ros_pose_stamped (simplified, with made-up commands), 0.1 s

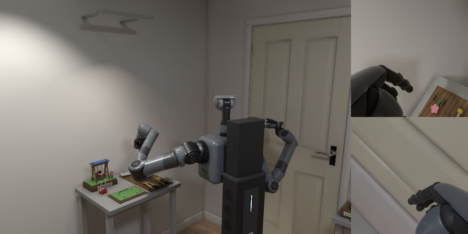R 243 -532 353, 94 35 3, 34 -92 21, 96, tips 17 -13 122, 29 106 124, 6 107 125, -18 107 121. L 586 292 182, 9 5 -99, -99 15 -8, 56, tips 17 3 124, 28 -95 126, 6 -44 75, -13 -40 67. Base. Camera -1169 1048 776, 85 -50 -18, -51 -86 0
right_pose: {position: {x: 0.2427, y: -0.5323, z: 0.3532}, orientation: {x: -0.667, y: -0.195, z: -0.717, w: 0.055}}
right_gripper: {position: 0.0960}
right_thumb: {thumb_x: 0.0168, thumb_y: -0.0127, thumb_z: 0.1219}
right_index: {index_x: 0.0291, index_y: 0.1059, index_z: 0.1235}
right_middle: {middle_x: 0.0056, middle_y: 0.1070, middle_z: 0.1246}
right_ring: {ring_x: -0.0180, ring_y: 0.1068, ring_z: 0.1211}
left_pose: {position: {x: 0.5861, y: 0.2924, z: 0.1822}, orientation: {x: -0.653, y: 0.755, z: -0.009, w: 0.050}}
left_gripper: {position: 0.0560}
left_thumb: {thumb_x: 0.0169, thumb_y: 0.0033, thumb_z: 0.1244}
left_index: {index_x: 0.0279, index_y: -0.0947, index_z: 0.1258}
left_middle: {middle_x: 0.0056, middle_y: -0.0437, middle_z: 0.0746}
left_ring: {ring_x: -0.0131, ring_y: -0.0402, ring_z: 0.0665}
base: {forward: 0.0000, left: 0.0000, turn_left: 0.000}

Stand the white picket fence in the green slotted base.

right_pose: {position: {x: 0.2429, y: -0.5325, z: 0.3530}, orientation: {x: -0.668, y: -0.194, z: -0.717, w: 0.055}}
left_pose: {position: {x: 0.5978, y: 0.3015, z: 0.1701}, orientation: {x: -0.595, y: 0.801, z: -0.010, w: 0.065}}
left_gripper: {position: 0.0407}
left_thumb: {thumb_x: 0.0169, thumb_y: -0.0087, thumb_z: 0.1264}
left_index: {index_x: 0.0269, index_y: -0.0827, index_z: 0.1268}
left_middle: {middle_x: 0.0056, middle_y: -0.0435, middle_z: 0.0713}
left_ring: {ring_x: -0.0131, ring_y: -0.0400, ring_z: 0.0642}
